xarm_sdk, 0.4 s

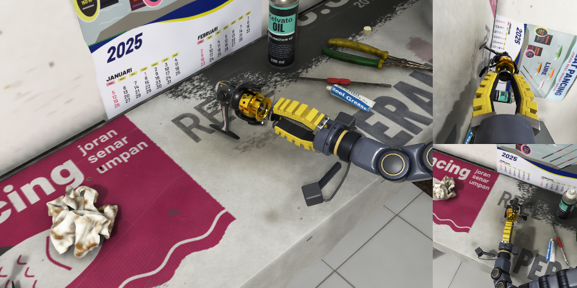R 509 158 63, 50 -87 0, 10 5 99, 22. Camera 785 619 564, -23 -66 -72, -92 39 -6
arm.set_servo_cartesian([509.0, 158.2, 63.5, 90.1, 6.2, 29.7])
arm.set_gripper_position(212)

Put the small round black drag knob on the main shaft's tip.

arm.set_servo_cartesian([512.4, 153.8, 63.7, 90.5, 5.9, 28.9])
arm.set_gripper_position(182)
